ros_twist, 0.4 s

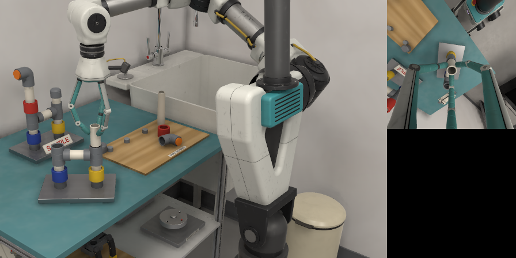R 473 128 188, -1 1 -100, -41 91 2, 20, tips 0 -16 198, 14 9 198, -14 8 198. Base. Camera -472 880 759, 57 -70 -43, -76 -65 5

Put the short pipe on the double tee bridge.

twist: {linear: {x: 0.001, y: -0.002, z: -0.042}, angular: {x: 0.00, y: 0.00, z: 0.00}}
gripper: {position: 0.005}
thumb: {thumb_x: 0.000, thumb_y: 0.000, thumb_z: 0.000}
index: {index_x: 0.000, index_y: 0.000, index_z: 0.000}
middle: {middle_x: 0.000, middle_y: 0.000, middle_z: 0.000}
cmd_vel: {linear: {x: 0.000, y: 0.000}, angular: {z: 0.000}}
